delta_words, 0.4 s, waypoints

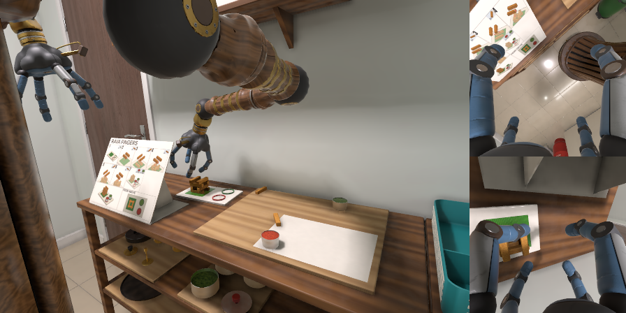R -227 289 1087, -39 89 24, -18 -32 93, 95, tips 0 -57 179, 57 0 179, 0 58 179, -59 0 179. L -495 7 738, 18 98 4, 85 -14 -51, 195, tips 0 110 179, 110 0 179, 0 -110 179, -110 0 179. Camera 411, -1 23 97, 100 6 0

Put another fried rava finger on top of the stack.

R right 32 up 5 near 11 tipaway 1 cw 11 close 33t500518500i482500500m500482500r519500500 L right 1 tipaway 0
